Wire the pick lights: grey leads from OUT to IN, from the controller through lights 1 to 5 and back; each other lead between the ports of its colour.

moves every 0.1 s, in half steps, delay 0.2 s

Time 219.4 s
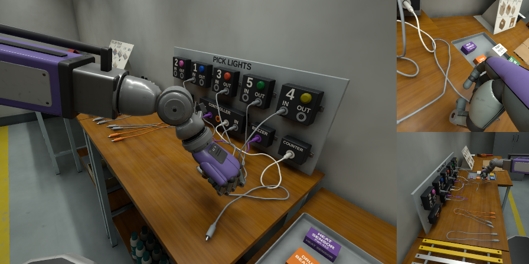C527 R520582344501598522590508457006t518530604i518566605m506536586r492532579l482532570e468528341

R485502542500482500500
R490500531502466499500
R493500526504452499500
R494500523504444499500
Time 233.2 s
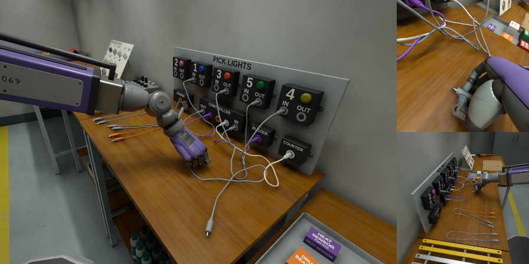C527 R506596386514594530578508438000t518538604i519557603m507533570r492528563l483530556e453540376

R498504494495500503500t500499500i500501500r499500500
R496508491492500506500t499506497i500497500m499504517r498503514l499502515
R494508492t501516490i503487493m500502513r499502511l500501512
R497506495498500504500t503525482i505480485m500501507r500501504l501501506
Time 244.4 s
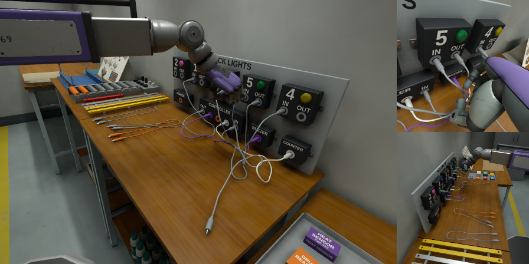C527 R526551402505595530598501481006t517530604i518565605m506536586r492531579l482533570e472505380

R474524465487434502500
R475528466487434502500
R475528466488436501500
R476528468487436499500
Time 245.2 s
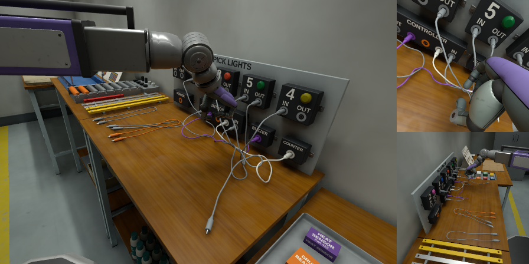C527 R516561389487599509579505561006t517530604i518565605m506536586r492531579l482533570e477511360

R482526473492436496500
R482526473492436496500
R482528473493436497500
R483526475495434496500
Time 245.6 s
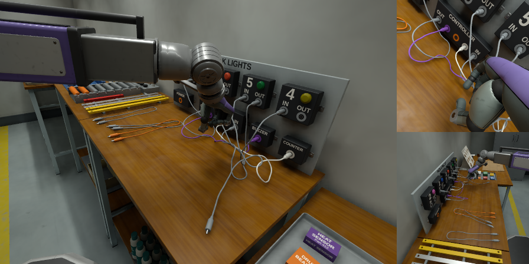C527 R512567384489599498547507588006t517530604i518565605m506536586r492531579l482533570e483515355

R486524476495434496500
R486524476496434498500
R486524476494436499500
R486522476496436501500
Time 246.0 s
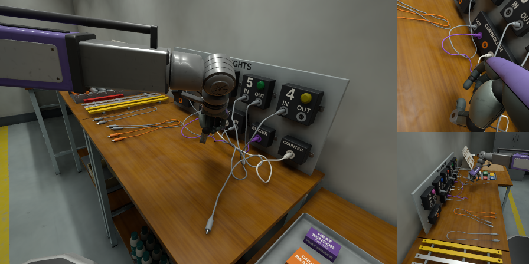C527 R509572379494599491505509599006t517530604i518565605m506536586r492531579l482533570e490518352

R486520476496436501500
R486518476496434501500
R488516475494436502500
R489514476492436503500
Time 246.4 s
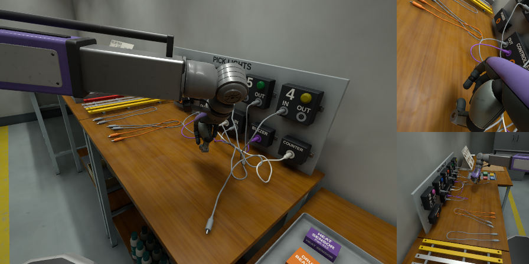C527 R507577374499599487463512592006t517530604i518565605m506536586r492531579l482533570e496522353

R490510475490436507500
R490508475486436507500
R490506475486438507500
R489506473484442506500
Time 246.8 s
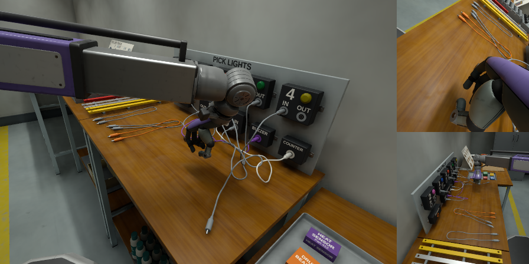C527 R505579369503598482428515568006t517530604i518565605m506536586r492531579l482533570e502524358

R489508473486446505500
R488510475488456501500
R484516472493470500500
R483518471497484499500
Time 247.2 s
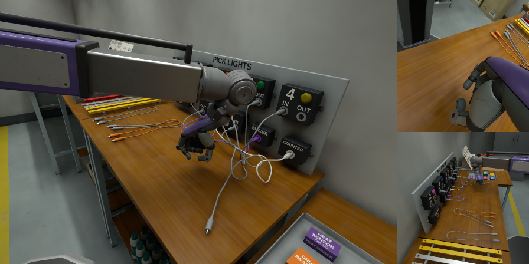C527 R504581364508597476408517537006t517530604i518565605m506536586r492531579l482533570e502526364

R487514480
R493506490499498498500
hold
hold
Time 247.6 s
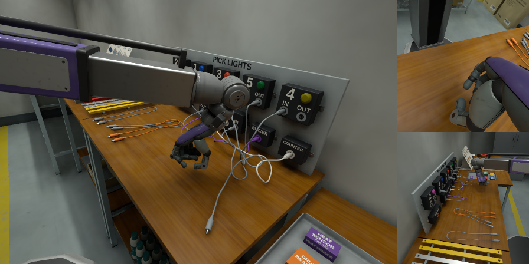C527 R501584360510596475406518530006t517530604i518565605m506536586r492531579l482533570e499528363

B500499500
B498491500
B495477500
B491462501
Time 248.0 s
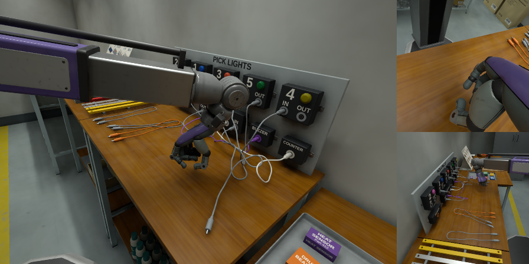C527 R502583359511596475406518529006t517530604i518565605m506536586r492531579l482533570e499528362

R503500493501500502500 B489451501
B488448501
B489451501
B491461501
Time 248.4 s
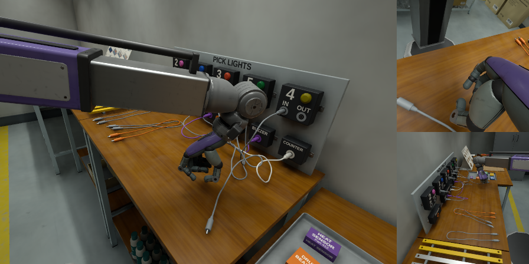C527 R511584342510596475406518529006t517530604i518565605m506536586r492531579l482533570e509528346

B494476501
R497498502
hold
hold
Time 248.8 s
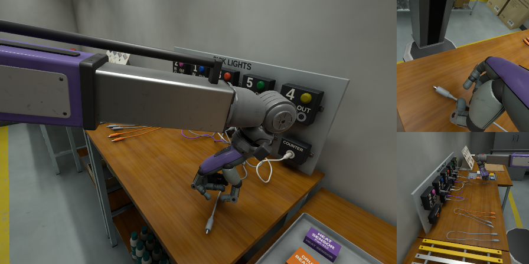C527 R516584332510596475406517529006t517530604i518565605m506536586r492531579l482533570e514528336

hold
hold
hold
hold
